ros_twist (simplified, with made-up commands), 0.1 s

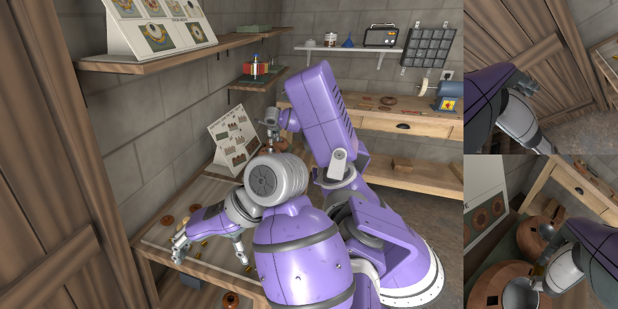R 326 -623 962, 0 1 -100, -17 -99 -1, 7, tips 15 31 124, 16 62 125, 6 45 63, -10 43 56. L 369 350 1202, 0 0 -100, -100 0 0, 96, tips 15 12 123, 21 -106 124, 4 -106 125, -13 -107 122. Base. Camera 259 654 1592, 20 -85 -49, -98 -22 -2

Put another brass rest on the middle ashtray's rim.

right_twist: {linear: {x: -0.006, y: -0.018, z: -0.018}, angular: {x: 0.00, y: 0.00, z: 0.00}}
right_gripper: {position: 0.000}
right_thumb: {thumb_x: 0.000, thumb_y: 0.000, thumb_z: 0.000}
right_index: {index_x: 0.000, index_y: 0.000, index_z: 0.000}
right_middle: {middle_x: 0.000, middle_y: 0.000, middle_z: 0.000}
right_ring: {ring_x: 0.000, ring_y: 0.000, ring_z: 0.000}
left_twist: {linear: {x: 0.000, y: 0.000, z: 0.000}, angular: {x: 0.00, y: 0.00, z: 0.00}}
left_gripper: {position: 0.096}
left_thumb: {thumb_x: 0.000, thumb_y: 0.000, thumb_z: 0.000}
left_index: {index_x: 0.000, index_y: 0.000, index_z: 0.000}
left_middle: {middle_x: 0.000, middle_y: 0.000, middle_z: 0.000}
left_ring: {ring_x: 0.000, ring_y: 0.000, ring_z: 0.000}
cmd_vel: {linear: {x: 0.000, y: 0.000}, angular: {z: 0.00}}
